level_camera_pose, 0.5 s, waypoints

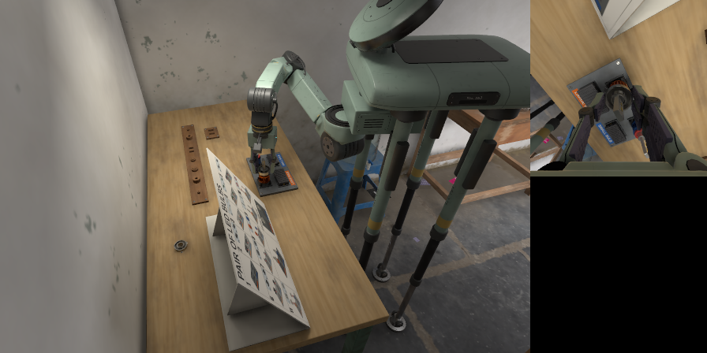R -24 691 853, 0 100 0, -98 0 20, 43. Base. Camera 1657, -2 65 76, 100 3 0
R494673463500600500402500520043 B500500500

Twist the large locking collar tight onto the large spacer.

R494673463500600500431500572033
